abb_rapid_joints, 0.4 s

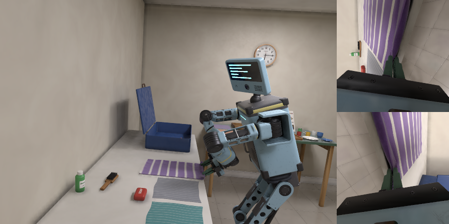R joints 105 0 -146 125 -164 98 61, 378 -81 18, 82 1 -57, 57 1 82, 4. L joints 95 9 -135 123 10 -103 48, 373 74 17, 82 2 -57, -57 -1 -82, 5. Torso joints 461. Base. Camera 515 1604 662, 8 -98 -16, -99 -9 6
T_ROB_R: MoveAbsJ [104.9,0.2,-145.6,124.6,-164.2,98.1,61.0], vmax, fine, tool0;
T_ROB_R: g_MoveTo 4.4;
T_ROB_L: MoveAbsJ [95.4,8.6,-135.4,123.5,9.6,-103.2,48.3], vmax, fine, tool0;
T_ROB_L: g_MoveTo 4.6;
Set_torso [460.9];
Set_base [0.0,0.0,0.0];

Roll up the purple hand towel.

T_ROB_R: MoveAbsJ [105.2,0.5,-145.2,125.5,-163.7,98.1,60.9], vmax, fine, tool0;
T_ROB_R: g_MoveTo 0.4;
T_ROB_L: MoveAbsJ [95.6,8.8,-135.0,124.3,10.3,-103.4,48.0], vmax, fine, tool0;
T_ROB_L: g_MoveTo 0.0;
Set_base [0.1,0.1,0.0];
